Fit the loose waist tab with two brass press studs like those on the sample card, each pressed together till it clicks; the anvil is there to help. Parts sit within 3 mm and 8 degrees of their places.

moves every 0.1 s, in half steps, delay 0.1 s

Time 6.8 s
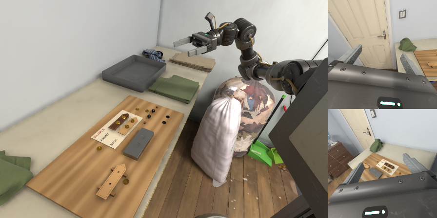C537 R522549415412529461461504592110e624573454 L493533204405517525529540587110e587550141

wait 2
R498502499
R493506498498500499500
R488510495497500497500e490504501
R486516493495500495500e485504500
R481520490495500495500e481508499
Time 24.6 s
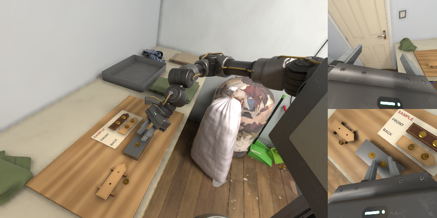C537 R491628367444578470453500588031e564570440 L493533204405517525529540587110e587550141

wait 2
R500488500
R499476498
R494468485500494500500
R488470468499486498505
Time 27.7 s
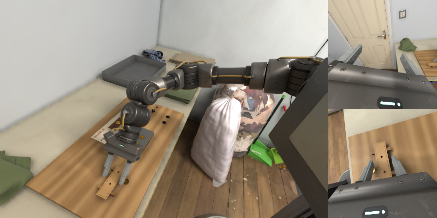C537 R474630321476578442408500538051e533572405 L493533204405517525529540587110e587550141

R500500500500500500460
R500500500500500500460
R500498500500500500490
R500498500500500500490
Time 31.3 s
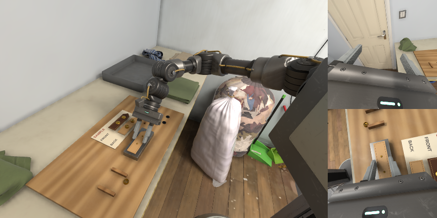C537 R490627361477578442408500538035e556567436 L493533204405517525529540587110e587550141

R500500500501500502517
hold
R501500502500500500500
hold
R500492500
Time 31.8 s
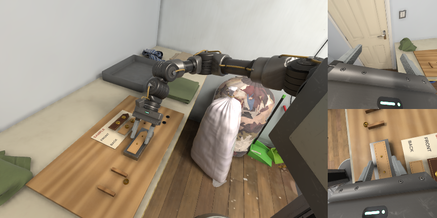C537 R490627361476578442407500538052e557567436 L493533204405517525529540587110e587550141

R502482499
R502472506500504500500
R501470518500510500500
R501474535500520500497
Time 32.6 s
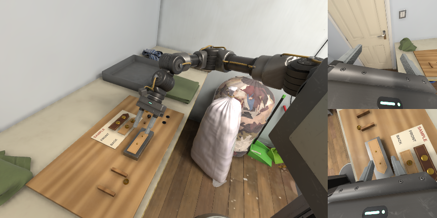C537 R490621373464578449418500558046e566563444 L493533204405517525530540587110e587550141

R502500570500538500500
R504500569500538500500
R504500569500538500500
R504500571500538500495
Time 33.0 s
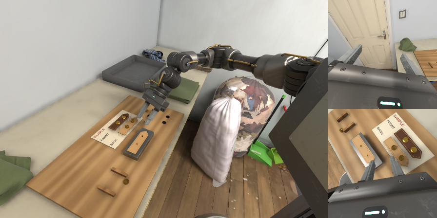C537 R490621387452578461437500578043e576561449 L493533204405517525530540587110e587550141

R504500569500538500500
R502500570500538500500
R504500571501538498500
R506500571501538498495
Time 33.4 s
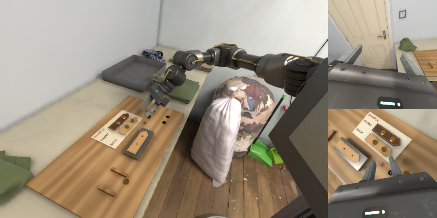C537 R491621404443579477463500593038e583560453 L493533204405517525529540587110e587550141

R506500569500538500500
R504508561500534500500
R503518551500528500500
R503526536502520499500
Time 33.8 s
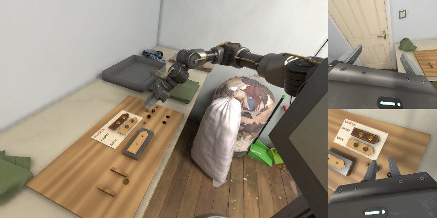C537 R492622415439579490484500599033e587559454 L493533204405517525529540587110e587550141

R501530520
R500524508500504500500
hold
hold
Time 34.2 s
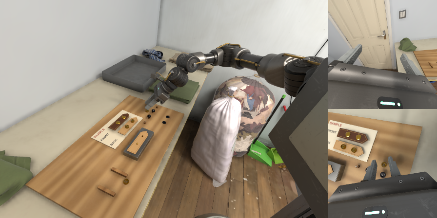C537 R492627419439579495491500600033e588561454 L493533204405517525530540587110e587550141

hold
hold
R500516500
R500530500
R500532500
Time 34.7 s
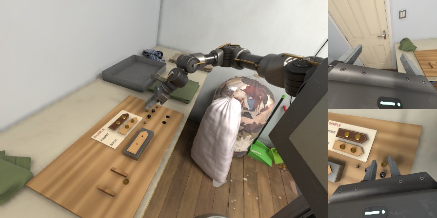C537 R492629419439579495492500600033e588562454 L493533204405517525529540587110e587550141

R500522500
R499512498
hold
hold
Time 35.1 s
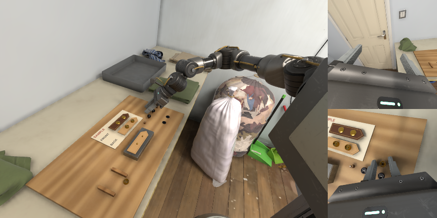C537 R492633419439579495491500600033e587563453 L493533204405517525529540587110e587550141

R500500500500500500467
hold
hold
hold
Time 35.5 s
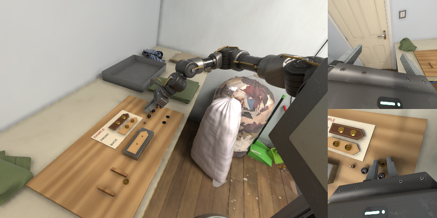C537 R492633419439579495492500600016e587563453 L493533204405517525529540587110e587550141

R502498499
R502488499
R499472498
R499454490500496500500
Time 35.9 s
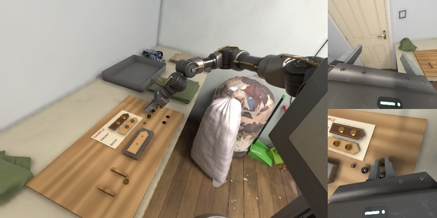C537 R492631419439579495491500600016e588562454 L493533204405517525529540587110e587550141

R500446475500494500500
R501454450500488500500e481482497
R501472425500482500500
R502490404500476500500
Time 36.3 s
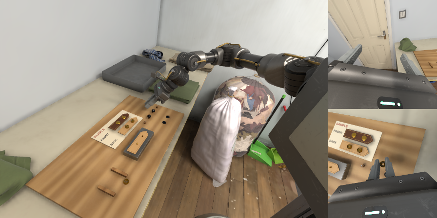C537 R492622409439579490483500599016e584559453 L493533204405517525529540587110e587550141

R503500394500474500500
R503504385500472500500
R504504387500472500500
R504506387500472500500
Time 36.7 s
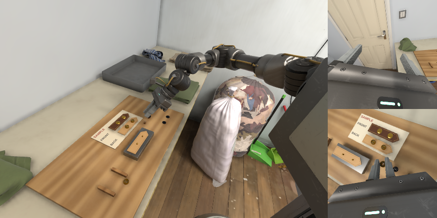C537 R493622390442579480467500595016e574563448 L493533204405517525529540587110e587550141

R505504391500474500500
R503504400500476500500e444512467
R503502415500478500500
R502502437500484500500
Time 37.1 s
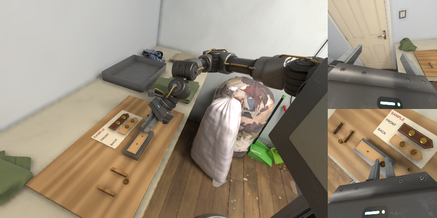C537 R494623369446579470451499587016e563567441 L493533204405517525529540587110e587550141

R502502460500490500500
R501500481
hold
hold
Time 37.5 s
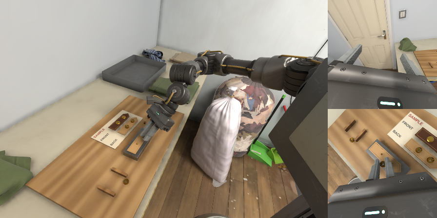C537 R494623361448579467446499584016e560568438 L493533204405517525529540587110e587550141

hold
hold
R486500493
R473502484
R465504478
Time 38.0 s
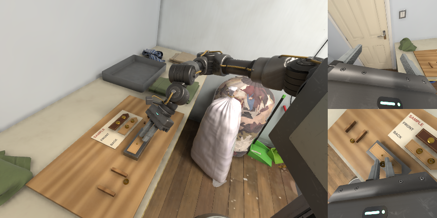C537 R492623360448579467446499584016e558568437 L493533204405517525529540587110e587550141

R468506479
R478508487
R490510494
R500512500
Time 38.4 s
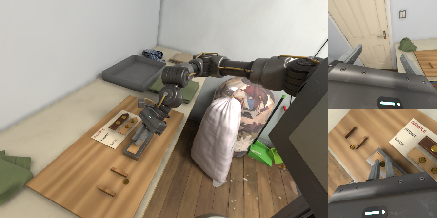C537 R487625357448579467446499584016e554570433 L493533204405517525529540587110e587550141

R502510499
hold
hold
hold
R500500500499500498511
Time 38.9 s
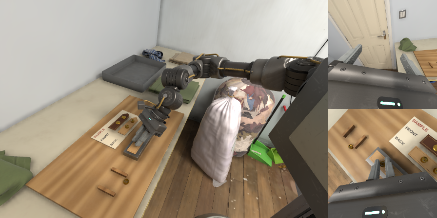C537 R487626357448579467446499584016e554570433 L493533204405517525529540587110e587550141

hold
hold
R500500500
R500498500
R500492500
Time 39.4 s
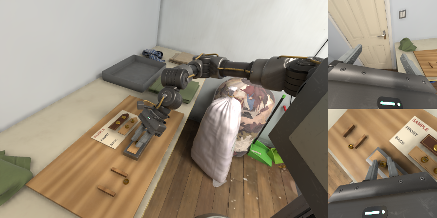C537 R487626357449579467446500584027e554570433 L493533204405517525529540587110e587550141

R500488500
R500488500
R500492500
hold
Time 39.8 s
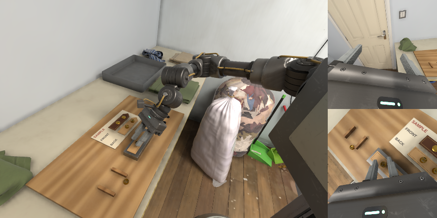C537 R487624357449579467446500584027e554569433 L493533204405517525529540587110e587550141

hold
R500500500500500500474
hold
hold
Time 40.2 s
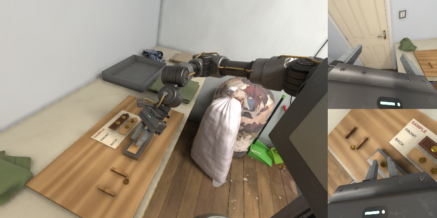C537 R487624357449579467446500584015e553569433 L493533204405517525529540587110e587550141

hold
hold
R500504500
R500508500
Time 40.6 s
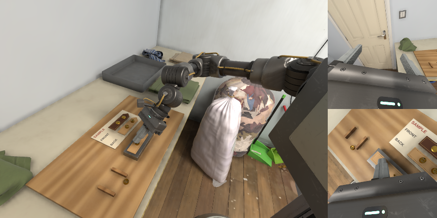C537 R487624357449579467446500584000e553569433 L493533204405517525529540587110e587550141

R500512500
R500512500
R502514501
R501518502500500500500
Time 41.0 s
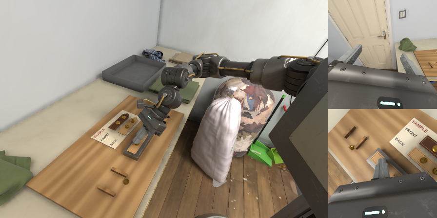C537 R487625357448579467446500584000e554570433 L493533204405517525529540587110e587550141

R500524500
R501528502
R502532501
R501538502
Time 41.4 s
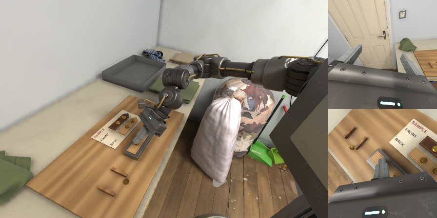C537 R487625356446577466446499584000e555571434 L493533204405517525529540587110e587550141

R501542502
R501546502
R501552502
R494506502499500498500
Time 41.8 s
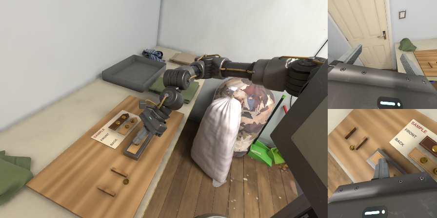C537 R487625357445576466446499584000e556572434 L494532204404516525529540587110e587550141

L488504503
R492506500
hold
hold
